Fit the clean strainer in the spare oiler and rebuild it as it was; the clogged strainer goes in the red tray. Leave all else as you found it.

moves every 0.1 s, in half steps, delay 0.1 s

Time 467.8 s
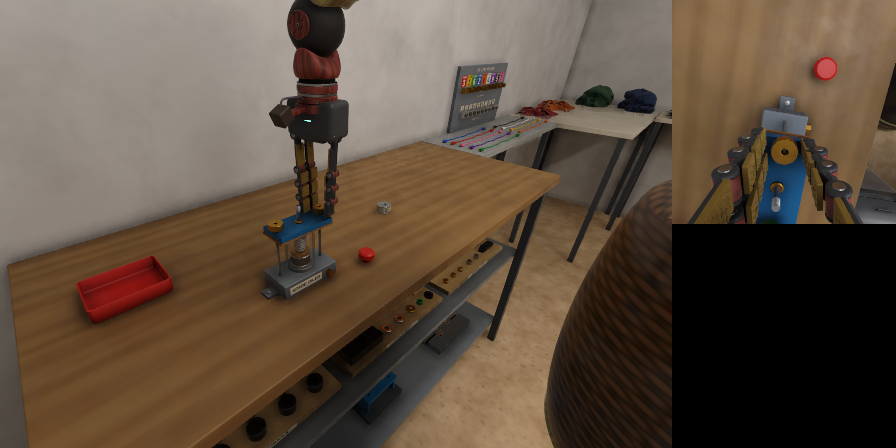C529 R492567388500600500583500444034e548416350

R504496500500500502476
hold
R502496500500500500500
hold
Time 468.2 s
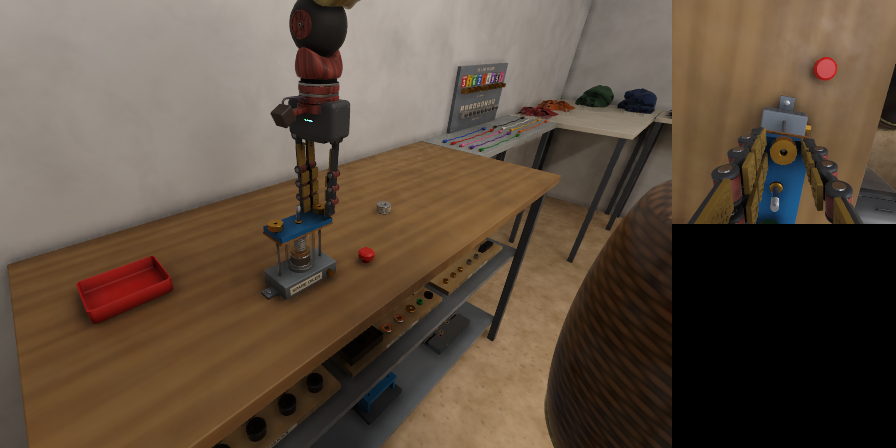C529 R492567388500600500583500444034e548415350

hold
hold
hold
hold
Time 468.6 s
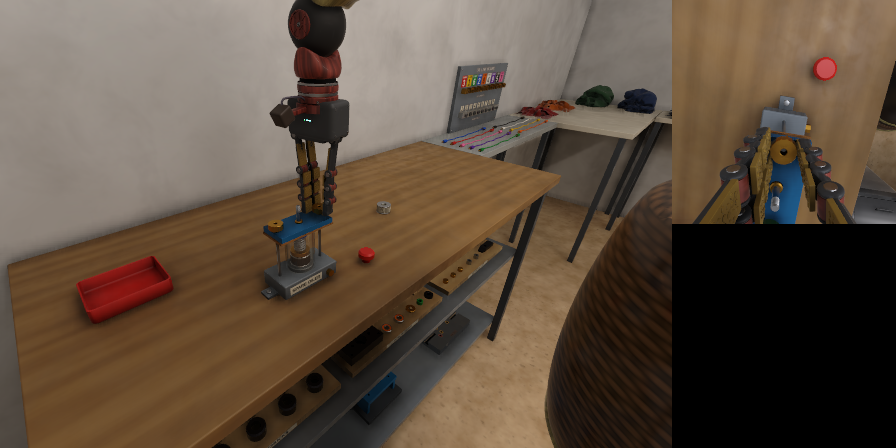C529 R492567388500600500583500444024e548416350

hold
hold
R502496500500474500500
R502496500500426500500
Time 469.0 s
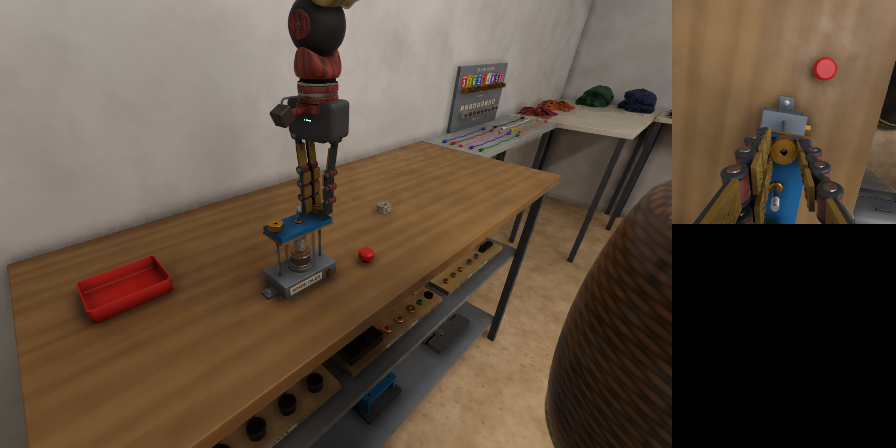C529 R492567388500600500584500446024e548416350

R502496500502392500500
R502496500502380500500
R502496500500380500500
R502496500500380500500
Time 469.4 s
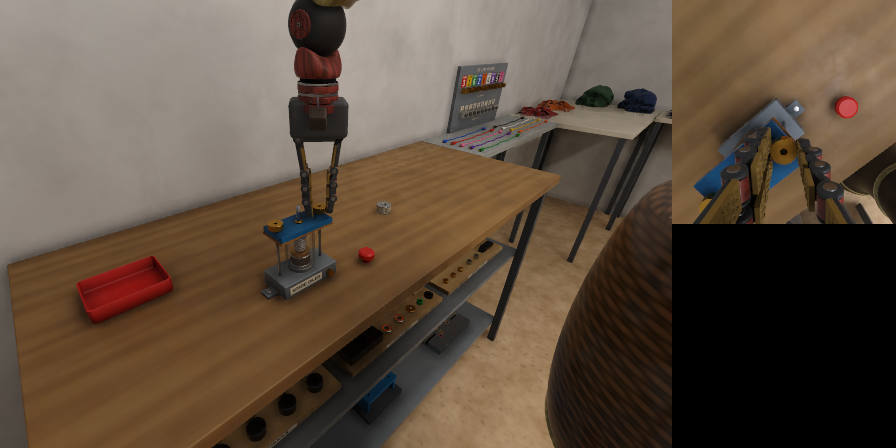C529 R492567388500600500598500521024e548416350

R502496500500380500500
R502496498500380500500
R502496498502380500500
R502496498502380500500
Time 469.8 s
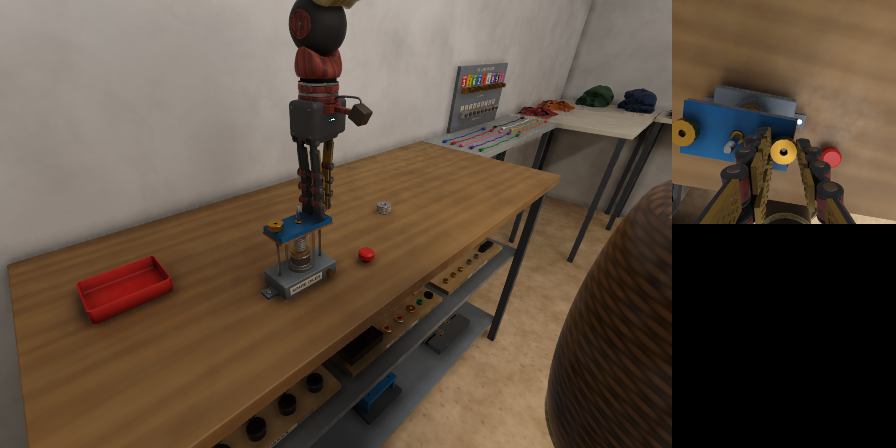C529 R492567388500600500545500589024e548416350

R502496498502380500500
R502496498502380500500
R502496498502380500500
R502496498502380500500
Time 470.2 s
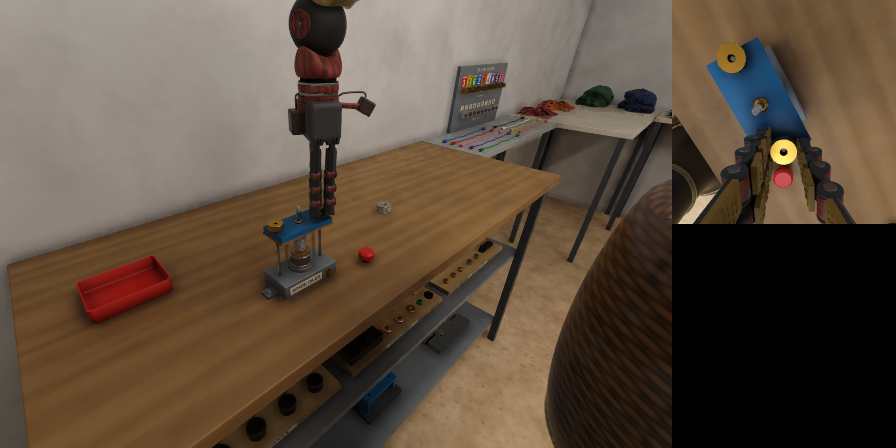C529 R492567388500600500458500591024e548416350

R502496498502380500500
R502496498502380500500
R502496498500380500500
R502496498500380500500
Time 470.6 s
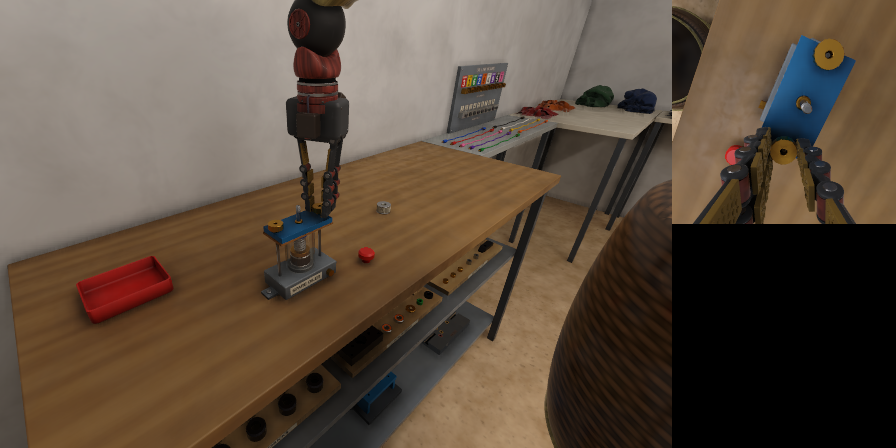C529 R492567388500600500403500524024e548416350

R504496498500380500500
R504496498500380500500
R504496498500408500510
R504496498500454500500
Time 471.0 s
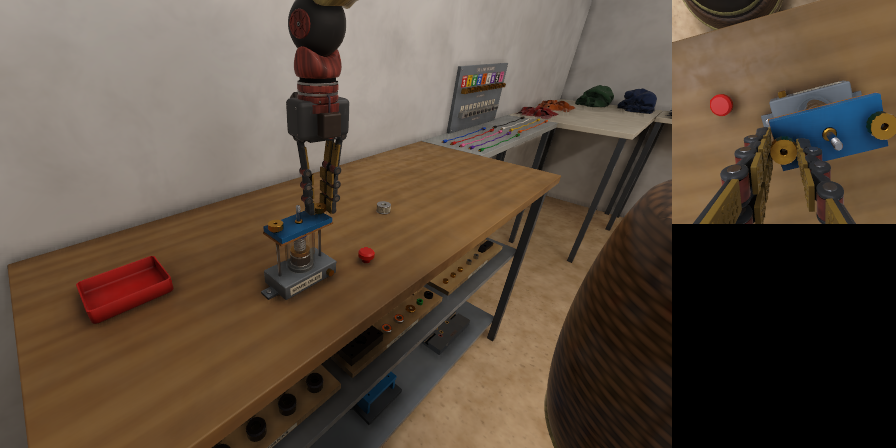C529 R492567388500600500420500440024e548416350

hold
hold
R502496500
hold
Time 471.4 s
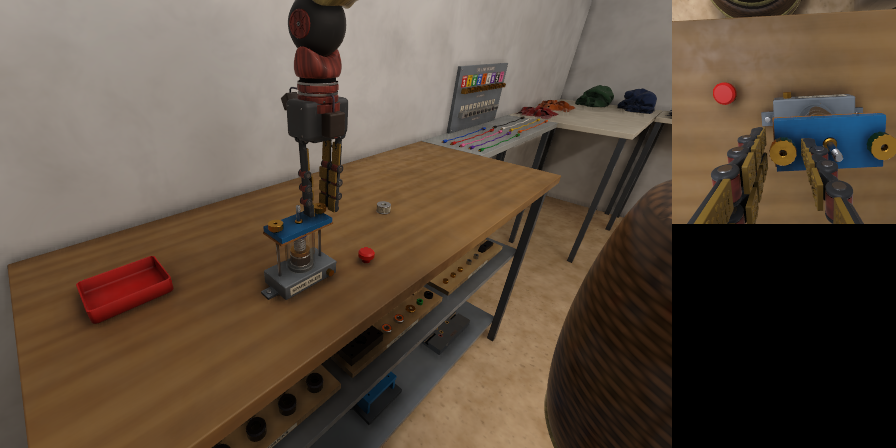C529 R492567387500600500427500431034e548415350

R502496500500528500500
R504496500500576500500
R504496500500608502500
R504498500500618502500
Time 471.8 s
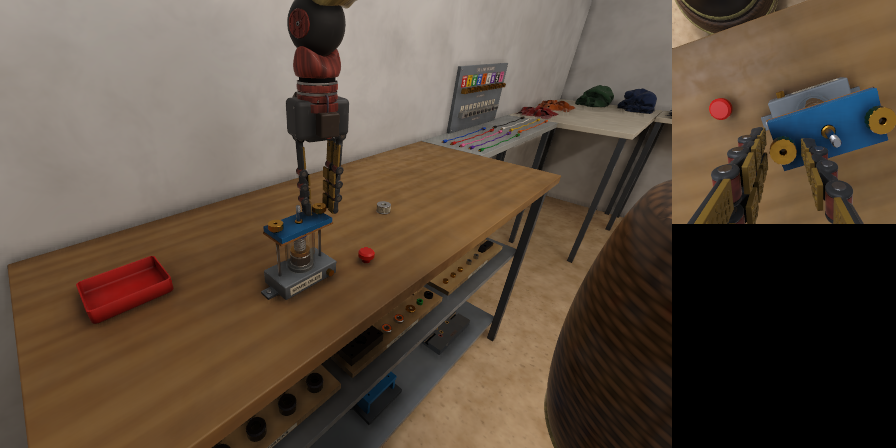C529 R492567388500600500407500463034e548416350

R504496500500618500500
R502496500500618500500
R500496498500620500500
R502498498500620500500
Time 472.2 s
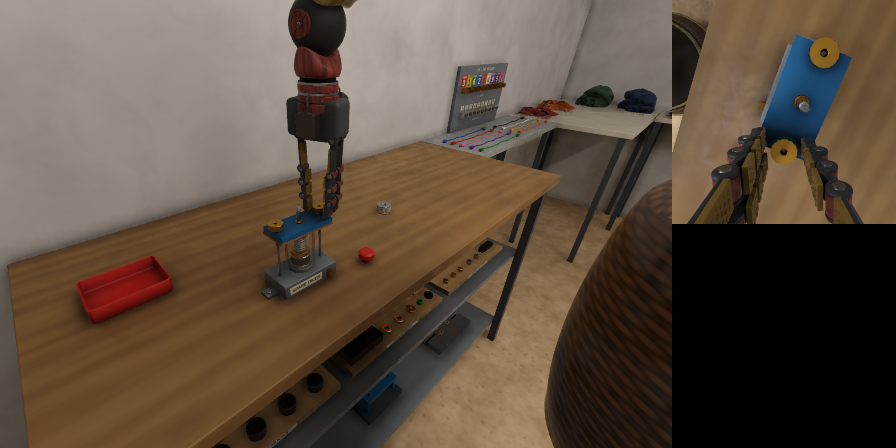C529 R492567388500600500413500549034e548415350

R504496500500618502500
R504496500500618502500
R504496500498620502500
R504496500498620500500
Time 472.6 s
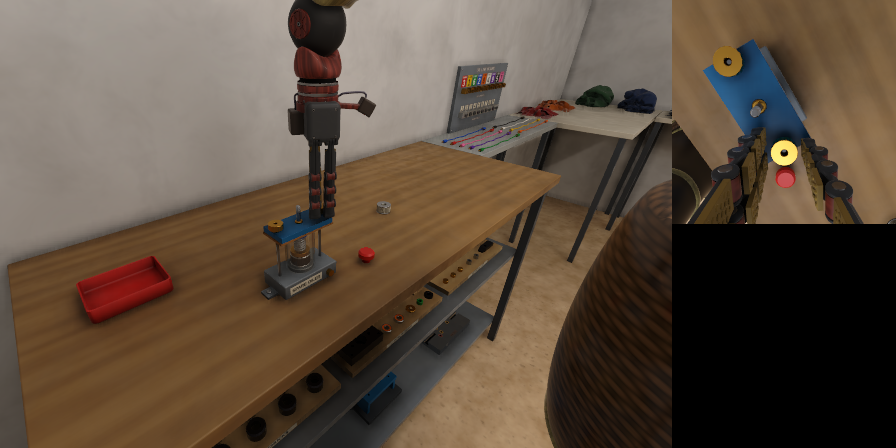C529 R492567387500600500484499599034e548415350

R502496500500620500500
R502496500500618500500
R504496498500618502500
R504496498500620502500
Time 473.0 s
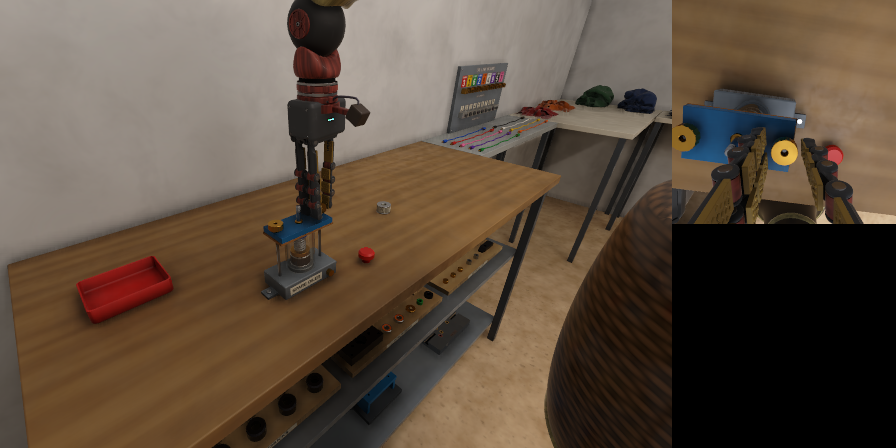C529 R492567388500600500575500566034e549416350

R504496498498620500500
R502496500498618500500
R502496502500618502500
R502496500500620502500
